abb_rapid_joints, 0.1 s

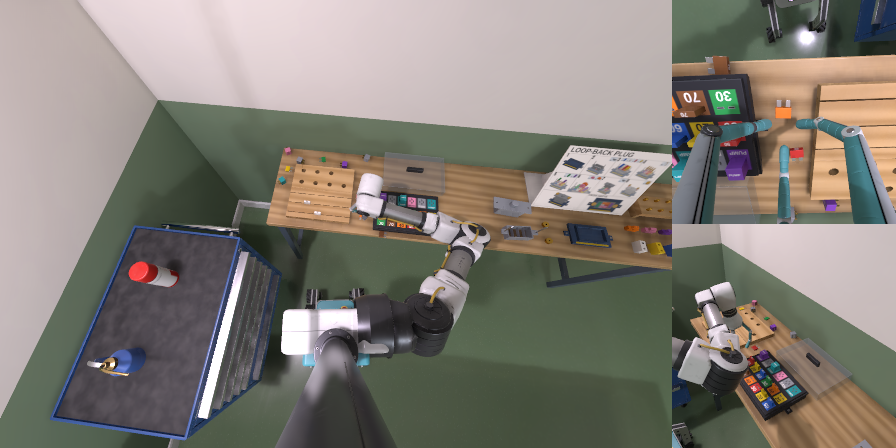R joints 54 43 -75 121 53 -93 23, 513 -139 49, 17 -3 -99, 63 77 8, 43, tips 0 -28 200, 24 14 200, -24 14 199. Torso joints 450. Base. Camera 35 -9 1093, 36 0 -93, -1 -100 0
MoveAbsJ [54.4,42.9,-74.5,121.2,53.1,-93.5,22.6], vmax, fine, tool0;
g_MoveTo 42.5;
Set_thumb [0.0,-28.0,199.8];
Set_index [23.6,14.1,199.6];
Set_middle [-23.7,14.0,199.4];
Set_torso [449.9];
Set_base [0.0,0.0,0.0];

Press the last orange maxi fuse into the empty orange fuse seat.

MoveAbsJ [54.6,42.9,-74.6,121.0,53.1,-93.4,21.8], vmax, fine, tool0;
g_MoveTo 43.0;
Set_thumb [0.0,-28.3,199.7];
Set_index [23.5,13.9,199.6];
Set_middle [-23.2,13.8,199.3];
